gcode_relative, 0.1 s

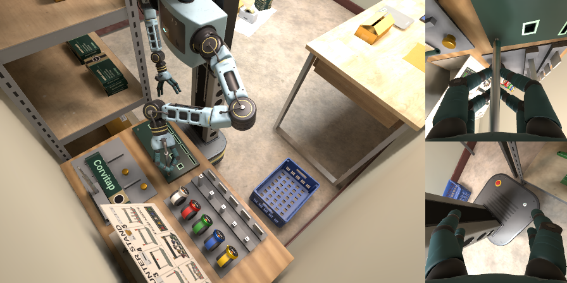R 62 -169 591, 6 61 -79, 63 -64 -45, 112, tips 19 -66 131, 19 66 131, -19 66 131, -19 -66 131. L 401 445 962, 18 67 -72, -97 24 -2, 8, tips 19 12 130, 19 -12 130, -19 -6 128, -19 5 128. Base. Camera 589 856 1880, -36 -39 -85, -82 57 9

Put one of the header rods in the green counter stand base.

T2 G91 G1 X0.4 Y-0.1 Z1.7 A0.0 B0.0 C0.0 S0.0
